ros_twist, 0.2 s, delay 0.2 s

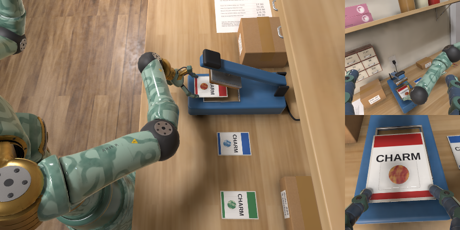R 504 -112 84, 52 -52 -68, -71 -71 0, 58, tips 0 -37 97, 0 32 97. L 365 145 428, 33 -94 -7, -90 -29 -31, 83, tips 0 50 96, 0 -49 97. Camera 187 -394 795, 25 34 -91, 72 -70 -6

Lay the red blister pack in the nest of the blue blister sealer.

right_twist: {linear: {x: 0.051, y: -0.056, z: -0.019}, angular: {x: -0.02, y: -0.03, z: -0.04}}
right_gripper: {position: 0.043}
right_thumb: {thumb_x: 0.000, thumb_y: 0.000, thumb_z: 0.000}
right_index: {index_x: 0.000, index_y: 0.000, index_z: 0.000}
left_twist: {linear: {x: 0.000, y: 0.000, z: 0.000}, angular: {x: 0.00, y: 0.00, z: 0.00}}
left_gripper: {position: 0.083}
left_thumb: {thumb_x: 0.000, thumb_y: 0.000, thumb_z: 0.000}
left_index: {index_x: 0.000, index_y: 0.000, index_z: 0.000}
